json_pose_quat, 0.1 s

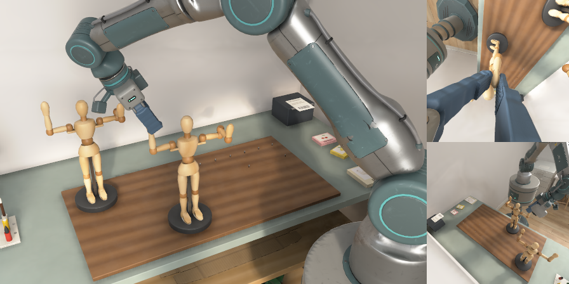R 468 381 327, 15 -46 -88, 98 20 6, 12. Camera -488 466 844, 83 -20 -51, -23 -97 0
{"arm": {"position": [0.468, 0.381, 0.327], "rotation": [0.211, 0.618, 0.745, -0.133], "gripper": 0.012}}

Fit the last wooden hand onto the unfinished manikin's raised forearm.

{"arm": {"position": [0.467, 0.381, 0.327], "gripper": 0.009}}
